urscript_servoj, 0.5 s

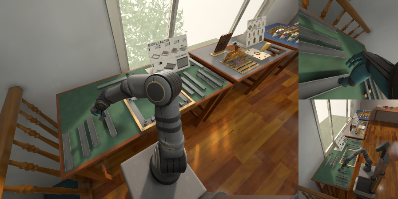R joints 26 25 52 115 -33 16 0, 476 188 71, 5 -10 -99, 71 70 -3, 43, tips 13 12 105, 18 67 105, 3 67 106. Torso joints 483. Base. Camera 6 120 652, 56 -33 -76, -51 -86 0
servoj([0.4598, 0.4387, 0.9116, 2.0139, -0.5779, 0.2777, -0.0033])
rq_move(119)
set_thumb([0.013, 0.012, 0.105])
set_index([0.018, 0.067, 0.105])
set_middle([0.003, 0.067, 0.106])
set_torso([0.483])
set_base([0.000, 0.000, 0.0000])

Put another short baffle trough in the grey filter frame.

servoj([0.3739, 0.9651, 1.2366, 1.7244, -0.5906, 0.6367, -0.6334])
set_thumb([0.013, 0.011, 0.105])
set_middle([0.003, 0.068, 0.106])
set_base([0.000, 0.000, -0.0001])
